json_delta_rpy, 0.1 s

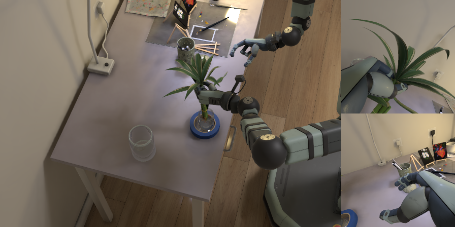R 479 -123 148, 45 76 -47, 84 -54 -7, 57, tips 12 5 104, 20 74 105, 6 74 105, -9 34 56. L 577 84 252, 57 -77 -27, -80 -60 0, 0, tips 12 -34 104, 14 -43 105, 5 -37 57, -9 -35 51. Camera 345 965 1582, 19 -48 -86, -96 -29 -5

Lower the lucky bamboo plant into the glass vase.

{"left": {"position": {"x": -2.3, "y": 3.2, "z": -10.0}, "rotation": {"roll": -0.9, "pitch": -0.8, "yaw": 0.2}}}
